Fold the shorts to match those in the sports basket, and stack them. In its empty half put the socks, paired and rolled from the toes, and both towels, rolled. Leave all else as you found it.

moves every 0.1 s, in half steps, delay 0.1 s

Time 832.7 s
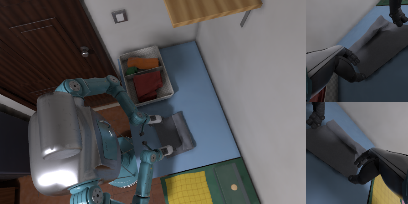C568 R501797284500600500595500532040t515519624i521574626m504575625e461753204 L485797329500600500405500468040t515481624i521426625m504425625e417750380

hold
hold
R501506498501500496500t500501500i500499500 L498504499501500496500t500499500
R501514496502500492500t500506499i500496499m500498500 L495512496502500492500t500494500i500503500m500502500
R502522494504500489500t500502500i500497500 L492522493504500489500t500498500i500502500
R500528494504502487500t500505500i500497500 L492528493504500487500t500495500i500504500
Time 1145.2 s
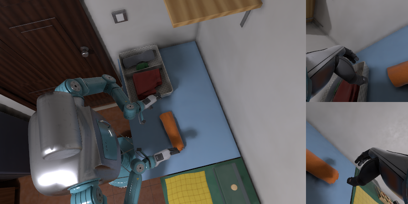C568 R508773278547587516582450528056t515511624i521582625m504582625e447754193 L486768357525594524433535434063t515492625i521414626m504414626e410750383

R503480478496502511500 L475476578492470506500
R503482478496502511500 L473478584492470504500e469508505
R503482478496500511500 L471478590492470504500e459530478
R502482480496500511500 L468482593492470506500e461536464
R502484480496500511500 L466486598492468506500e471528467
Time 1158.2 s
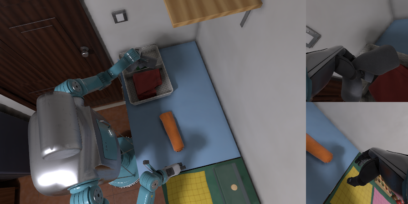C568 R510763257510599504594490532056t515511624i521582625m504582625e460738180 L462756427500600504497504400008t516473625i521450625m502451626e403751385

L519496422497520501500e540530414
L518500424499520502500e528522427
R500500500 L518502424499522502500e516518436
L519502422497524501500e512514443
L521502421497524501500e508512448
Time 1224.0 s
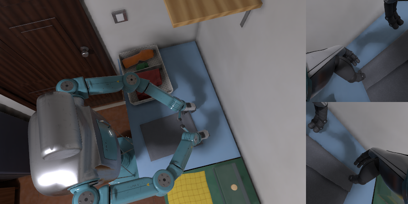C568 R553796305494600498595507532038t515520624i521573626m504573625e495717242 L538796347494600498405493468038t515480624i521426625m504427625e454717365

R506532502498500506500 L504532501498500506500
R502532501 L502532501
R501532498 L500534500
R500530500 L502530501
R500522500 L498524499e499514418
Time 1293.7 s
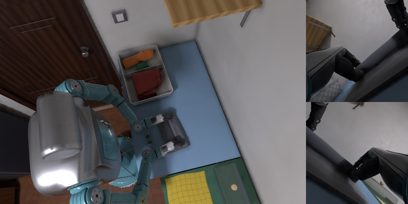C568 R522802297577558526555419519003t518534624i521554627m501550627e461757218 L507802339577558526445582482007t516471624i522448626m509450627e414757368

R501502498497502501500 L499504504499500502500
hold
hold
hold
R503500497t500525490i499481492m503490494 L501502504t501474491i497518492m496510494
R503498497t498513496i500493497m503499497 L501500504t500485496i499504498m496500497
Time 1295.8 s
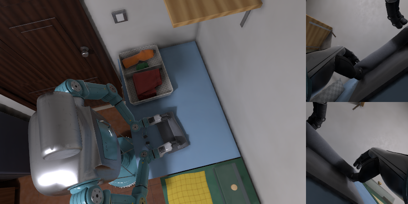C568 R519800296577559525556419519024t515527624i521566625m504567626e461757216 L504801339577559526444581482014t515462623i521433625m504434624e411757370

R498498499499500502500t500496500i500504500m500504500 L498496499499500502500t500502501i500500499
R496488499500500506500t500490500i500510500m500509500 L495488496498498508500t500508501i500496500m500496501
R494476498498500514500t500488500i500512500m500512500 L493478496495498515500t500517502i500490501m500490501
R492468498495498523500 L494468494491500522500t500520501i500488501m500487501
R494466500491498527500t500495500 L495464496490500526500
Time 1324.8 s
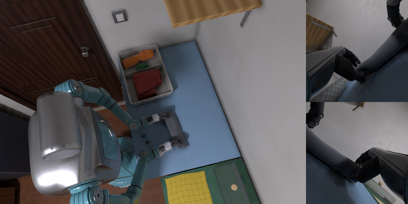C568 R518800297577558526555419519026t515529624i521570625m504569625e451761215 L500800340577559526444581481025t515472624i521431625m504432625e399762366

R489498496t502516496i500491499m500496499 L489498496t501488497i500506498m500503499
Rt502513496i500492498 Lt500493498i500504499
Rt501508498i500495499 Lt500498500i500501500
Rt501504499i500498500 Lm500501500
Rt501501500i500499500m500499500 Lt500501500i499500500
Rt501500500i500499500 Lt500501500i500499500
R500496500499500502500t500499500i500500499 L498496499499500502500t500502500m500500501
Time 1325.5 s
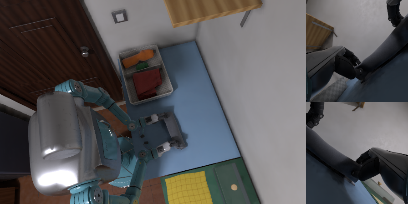C568 R516800296577558526555419519016t515536623i521567625m504567625e450761215 L499800339577559526444581481016t516465623i521434625m504434625e398762366

R496488499498500508500t500493501i500504500m500504500 L496488499498500508500t500507502i500495501m500495501
R492478498495502515500t500484501i500510500m500510500 L493478496496500513500t499516502i500489501m500489501
R490468499493502523500t500480501i500513501m500513501e502494475 L491468495493500521500t499520501i500486501m500486500
R492466499491500529500t500483500m500510500 L492466498491500529500
R499470502490500530500t500491500 L501470498490500530500
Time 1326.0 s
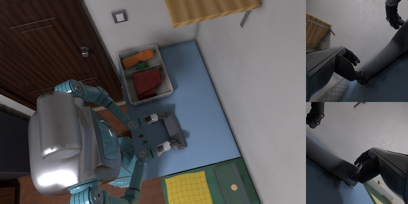C568 R515795296569569522565428522045t515518625i521578625m504578625e450760210 L497795339569569524435573478045t515482625i521422626m504422626e394761369

R508476502490500530500 L508474501490500530500
R513478504490500530500 L513478504490500530500
R517480505490500530500 L517482505490500530500e535488515
R517484507490500530500 L517486505490500530500
R518490508490500530500 L519488506490500532500
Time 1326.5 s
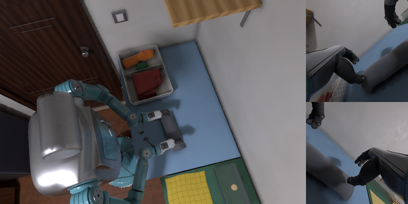C568 R516790296547587515583451527054t515512625i521581626m504581625e457758211 L499790339547587517418550472054t515488624i521419626m504419626e401759372

R519492506492500533500 L518492504488502532500
R517496505490500532500e544480520 L518496504488502532500
R517498505490500530500 L517498505490500530500
R519498506490500530500 L519498506490500530500
R519500506490500532500 L517500505490500530500
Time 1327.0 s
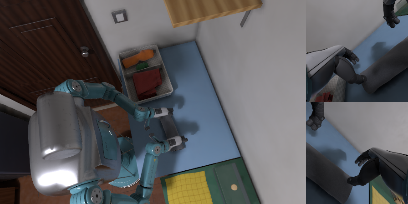C568 R520789298524597507592475530054t515512625i521581626m504581625e465754216 L502789340524597508408525469054t515488624i521419626m504419625e410756373

R519500506490500532500 L517500505490500532500
R518500508490500530500 L519500506490500532500
R521500507490500530500 L519500506490500530500
R521502507490500530500 L519502506490500530500
R519504506491500529500 L518504504491500529500
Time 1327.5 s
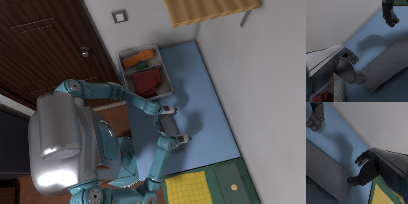C568 R524789299492600497595508531054t515512625i521581626m504581625e475747227 L506789341492600498405492468054t515488624i521419626m504419626e425751370

R515504505493500523500 L515504505493500523500
R511502504495500515500 L510502503495500515500
R504500501498500508500 L504500501498500508500
hold
hold
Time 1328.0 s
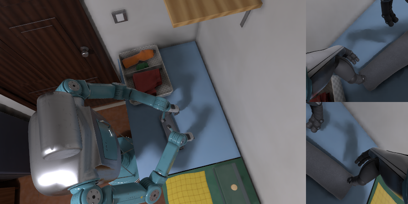C568 R526790300477597492592524531054t515512625i521581626m504581625e479744233 L509790342477597493408476469054t515488624i521419626m504419625e431747368

R501494492501500498500 L499498496t501501500m500499500
R500488481501500496500 L499496491501500496500t501506500i500494500m500494500
R497478470502500494500 L499492483500500494500t500512500i500488500m500488500
R493472462502500492500 L498492479500500494500t500516500i500484500m500484500
R493470458504500493500 L499492477502500494500t500517500i500486500m500482500e501500496
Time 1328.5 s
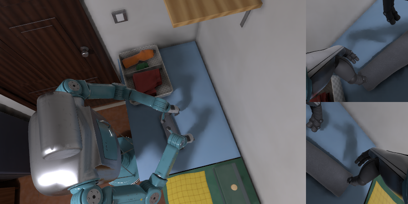C568 R526786296480598493593521531054t515512625i521581626m504581625e478745226 L508788340480598493407479469070t515495625i521410626m504411626e430748367

R493472458504500495500 L499494477502500494500t500513499i500491500
R492472460502500494500 L501494477502500494500i500493498
R488474460502500492500e494494452 L500496475502500494500
R488472458502500492500 L498498474502500494500m500499500
R486472458503500490500 L498500474502500492500
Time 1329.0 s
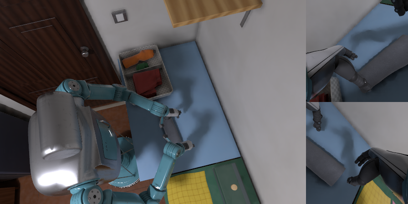C568 R524779285487599496594513532054t515512625i521581626m504581625e476744213 L509787333485599495406484469096t515511624i521399626m504395626e430749364

R486472460503500490500 L498500474502500492500
R486474460503500490500 L498502472502500494500
R484474459503500490500 L499502470502500494500
R482474458503500490500 L499504470502500494500
R480476458503500490500 L498504472502500492500
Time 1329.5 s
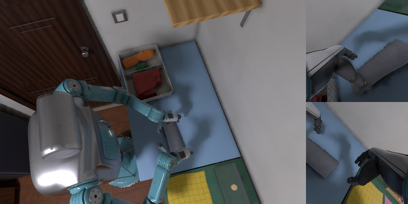C568 R520772274496600499595504532054t515512625i521581626m504581625e472743200 L509787326491600497406490468096t515511623i521399626m504395626e430750360

R480478458503500490500 L498504474502500492500
R477480459503500490500 L499506477502500494500
R475480460503500490500 L498510479502500494500
R473482460503500490500 L498518480502500494500
R472484462502500492500 L499524483502500494500
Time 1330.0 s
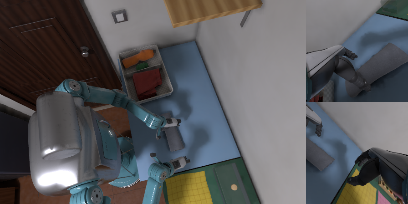C568 R515766263506600503595494532054t515512625i521581626m504581625e465739186 L508789320497600499405497468096t515511623i521399626m504395626e429752357

R476488469502500494500 L498524487502500494500
R481492479501500496500 L499518491
R489496488 L499510496
L501502498501500498500
hold
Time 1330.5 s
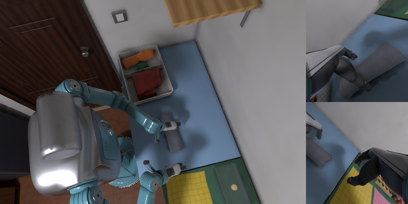C568 R510763257510599504594489532054t515512625i521581626m504581625e461736179 L508794317500600500405500468096t515511623i521399626m504395626e427753355

L500500500
hold
L500504500
L500508500
L500510500
L500512500
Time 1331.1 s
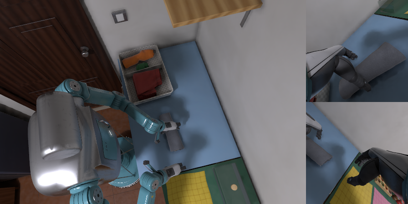C568 R510763257510599504594489532054t515512625i521581626m504581625e461736179 L508795317500600500405500468096t515511623i521399626m504395626e427754355

L500512500
L500512500
L500512500
L500512500
L500512500
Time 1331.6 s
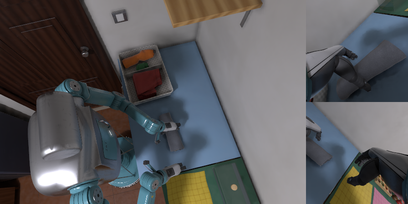C568 R510763257510599504594489532054t515512625i521581626m504581625e461736179 L508798317500600500405500468096t515511623i521399626m504395626e427754355

L500512500
L500512500
L500512500
L500512500
L500512500
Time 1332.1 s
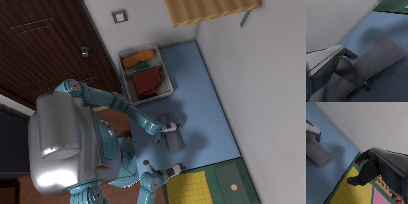C568 R510763257510599504594489532054t515512625i521581626m504581625e461736179 L508801317500600500405500468096t515511623i521399626m504395626e426755354

L500510500
L500510500
L500512500
L500512500e503500503
L500512500
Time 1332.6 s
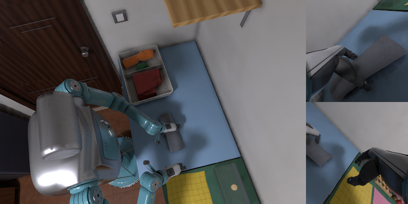C568 R510763257510599504594489532054t515512625i521581626m504581625e461736179 L508804317500600500405500468096t515511623i521399626m504395626e426755354

L499512502
R500500500 L500512500
L500510500
hold
hold
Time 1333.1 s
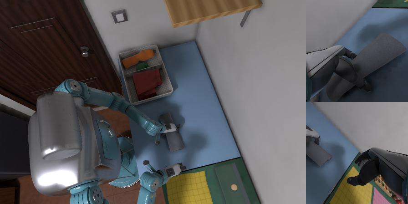C568 R510763257510599504594489532054t515512625i521581626m504581625e461736179 L508807317500600500405500468096t515511623i521399626m504395626e426755354

hold
Lt500492501i500502500m500504500
Lt500486501i500508500m500510500
Lt500486500m500511499
Lt500489500i500505499m500511500
Lt500489500i500506499m500512500
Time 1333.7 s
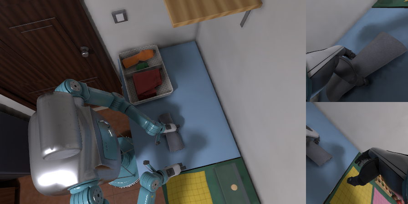C568 R510763257510599504594489532054t515512625i521581626m504581625e461736179 L508807317500600500405500468076t515497624i521408626m504405625e425755354

Lt500486500i500509499m500512500
Lt500488500i500509500m500512500
Lt500490500i500511500m500512500
Lt500491500i500512500m500512500
Lt500491500i500511500m500512500
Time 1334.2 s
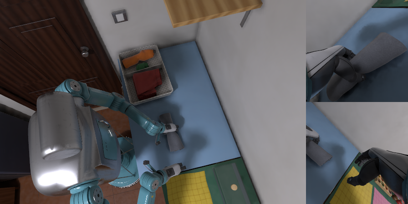C568 R510763257510599504594489532054t515512625i521581626m504581625e461736179 L508807317500600500405500468045t515482625i521420626m504423626e425755354

Lt500491500i500513500m500506500
Lt500497500i500506500m500506500
Lt500496500i500506500
Lt501494499i500505499m500504499
Lt501484496i500511497m500506498
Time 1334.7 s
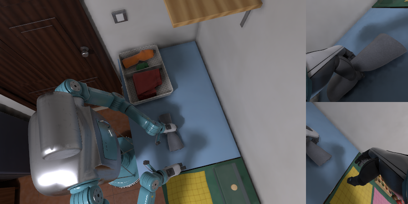C568 R510763257510599504594489532054t515512625i521581626m504581625e461736179 L508807317501600500405500468028t515475625i521433626m504432626e425755354

Lt502478493i500514495m500508497
Lt501484495i500510497m500506498
Lt500492498i500505499m500503499
Lt500496499i499504500m500502500
Lt500497499i499503499m500501500
Lt500498500i500503500
Lt500499500i500502500
Lt500499500i500501500m500501500
Lt499499500
Lt499499500i500501500
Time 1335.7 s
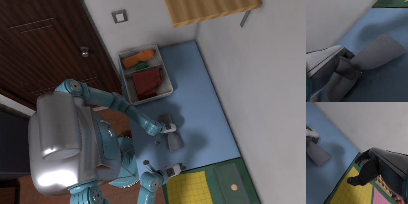C568 R510763257510599504594489532054t515512625i521581626m504581625e461736179 L508807317500600500405500468020t515471624i521436626m504436625e426755354

Lt499500500i500501500
Lm500501500
Lt500499500
Li500501500
hold
hold
Lt500498500
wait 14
L500496500t500494499i500504499m500502500
L500490500t501490498i500506498m500503499
L500482500t501487496i500509497m500505498
L501476498501500498500t501489497i500507498
L501474498
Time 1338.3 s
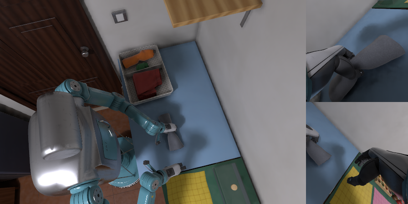C568 R510763257510599504594489532054t515512625i521581626m504581625e461736179 L508804317501600500405500468015t516467624i521438625m504437625e426755354

L500474500501500498500m500503499
L500474500501500498500
L500474500
L500474500501500498500t500493498
L500476500
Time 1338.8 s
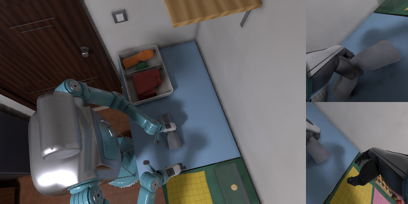C568 R510763257510599504594489532054t515512625i521581626m504581625e461736179 L508798317502600501405502468014t516467624i521438625m504437625e426755355

L499476502501498496500i500505499
L497476501t500494499
L497476501501498496500
L499474502503498497500
L499474504503498497500t500494499m500503500e506494508
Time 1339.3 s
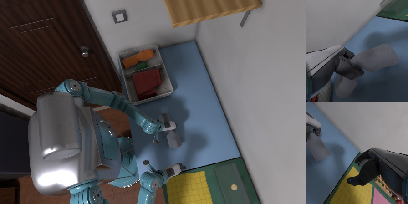C568 R510763257510599504594489532054t515512625i521581626m504581625e461736179 L508792317505600501406505467015t516468624i521438625m504438625e426754356

L497476503501498496500t500495499i499504499m500502500
L497476503501498496500t500496499i499503499
L499476504501498496500t500497499
L499480504501498496500t500498499i500503499
L499486502t500498500i500502500
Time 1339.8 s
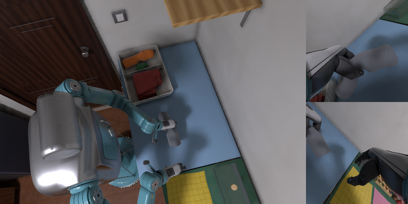C568 R510763257510599504594489532054t515512625i521581626m504581625e461736179 L508785318508600503406509466016t515469624i521438625m504437625e427754357

L499492502
Lt500496499i500503499
hold
Lt500496499i500503499
Lt500497500
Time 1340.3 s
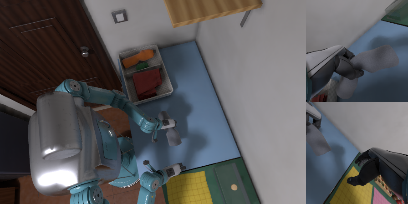C568 R510763257510599504594489532054t515512625i521581626m504581625e461736179 L507783319509600503407510465017t515470624i521438625m504438625e427753357

Lt500496499
Li500503499
Lt500496499
hold
hold
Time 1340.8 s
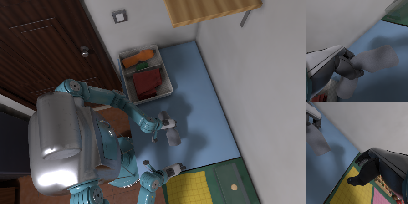C568 R510763257510599504594489532054t515512625i521581626m504581625e461736179 L507783319509600503407510465017t515470624i521438625m504438625e427753357

Lt500495499
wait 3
Lt500496499
hold
L500498500t500494499i500504499m500503499
L498492508501496498500t501490498i500507499m500504499
L493484515501492498500t501486496i499510497m500505498
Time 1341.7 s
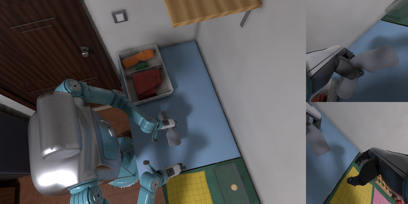C568 R510763257510599504594489532054t515512625i521581626m504581625e461736179 L507783319509600503407510465016t515469624i521438625m504438625e427753357

L490474526501486498500
L487466534501482498500t501489497i499508497
L486462537503480499500t501492498i500506498m500504499
L486464537502480501500
L486466537500480500500
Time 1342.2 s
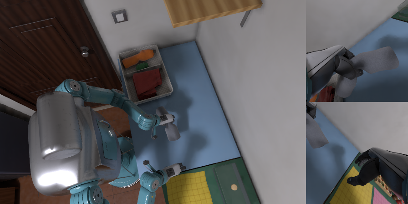C568 R510763257510599504594489532054t515512625i521581626m504581625e461736179 L505776326510599505412511454013t514467624i521439625m504438625e426753359

L485470539501480498500t502493499i500505499m500503499
L485478539503480499500e499496516
L485482541503482499500t502494499
L485486541502484501500i500505499
L483490541500484500500t502495499i500504499
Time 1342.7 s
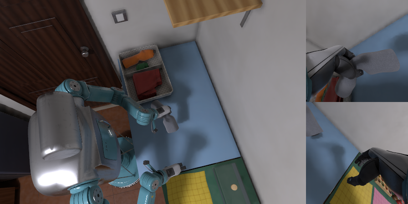C568 R510763257510599504594489532054t515512625i521581626m504581625e461736179 L501769336510599508422513439014t514468624i521439626m504438626e426753363

L482492543500484500500t502496499
L482492543500486500500t502497499i499503499
L482492544502486501500m500502499
L482492544502486501500t501497499
L482492544500486500500
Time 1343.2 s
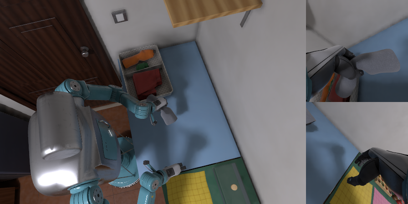C568 R510763257510599504594489532054t515512625i521581626m504581625e461736179 L495766349509599509431513429016t514469624i521439626m504439625e421753368

L482492544500486500500t501494499i500504499e488496525
L481492546500484500500t501493499m500503500
L480492548500484500500t502492498i500505498m500503499
L478494548500486500500i500505499e479510502
L479494546502486501500t502494499i500504499e475518486
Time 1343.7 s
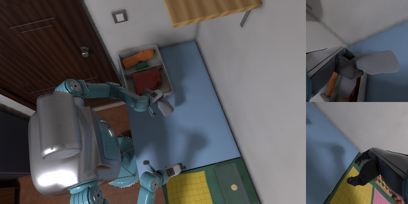C568 R510763257510599504594489532054t515512625i521581626m504581625e461736179 L490764361508599510441513420014t514468624i521440625m504439626e417754372

L479494546502486501500t502495499i500503499e476518482
L478496548500486500500e479514487
L478496548500486500500t502495499e482512492
L478494548502486501500t502496499e485508495
L478496548502486501500e485504500
